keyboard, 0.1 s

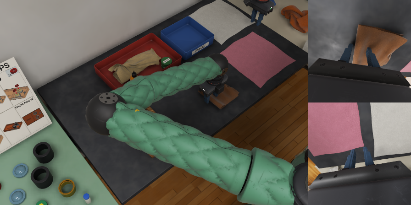R 490 1006 1220, 3 100 -4, -62 4 78, 24. L 241 1075 812, 6 100 4, 78 -7 62, 42. Base. Camera 1091, 0 81 59, 100 0 0

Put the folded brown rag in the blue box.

L> f1 s1
